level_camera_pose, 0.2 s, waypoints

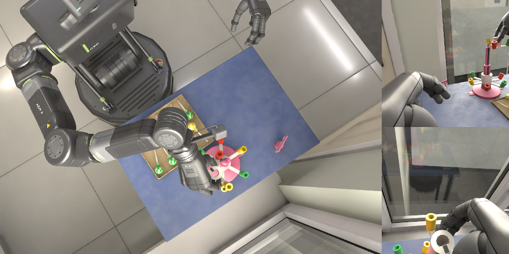R 54 855 17, 42 91 5, 8 2 -100, 29, tips 15 24 124, 24 67 125, 6 68 125, -10 43 56, -22 42 51. L 145 907 430, -32 74 -59, -56 35 75, 59, tips 15 -10 124, 23 -84 126, 7 -84 126, -10 -41 66, -21 -39 60. Camera 1899, -1 99 16, 100 1 0
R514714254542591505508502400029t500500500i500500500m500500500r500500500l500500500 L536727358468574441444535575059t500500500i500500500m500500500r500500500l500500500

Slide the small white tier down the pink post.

R521704261540592498494501400014t502520495i498490497m499489496l501499501 L536727357468574441444535575059l500499500
